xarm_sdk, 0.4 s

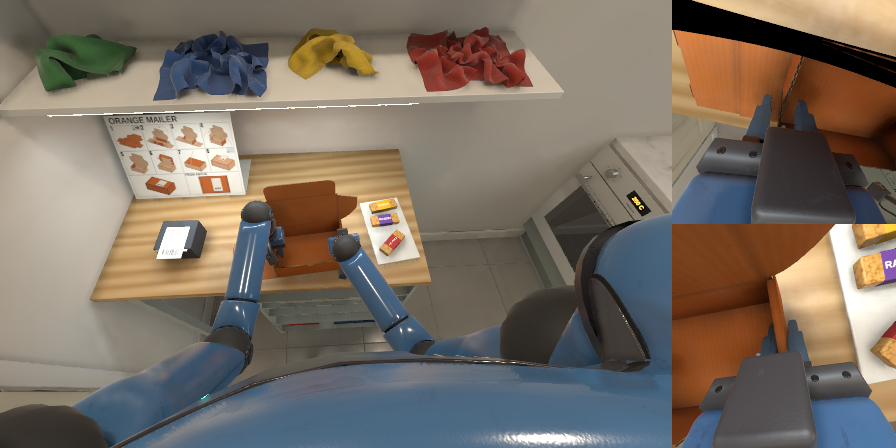R 528 -127 32, 57 -10 -82, -8 -99 6, 15. L 515 102 50, -1 0 -100, -4 -100 0, 35. Base. Camera 98 -13 854, 51 -11 -85, -21 -98 0
right.set_servo_cartesian([527.6, -127.5, 32.3, 175.8, -34.9, -2.5])
right.set_gripper_position(133)
left.set_servo_cartesian([515.1, 102.4, 50.4, 179.8, 0.4, -2.3])
left.set_gripper_position(316)
base.move(0.0, 0.0, 0.0)

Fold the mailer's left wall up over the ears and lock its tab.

right.set_servo_cartesian([527.3, -129.1, 24.8, 175.3, -35.0, -2.3])
right.set_gripper_position(100)
left.set_servo_cartesian([519.2, 117.6, 90.8, 178.3, 0.1, -2.3])
left.set_gripper_position(261)
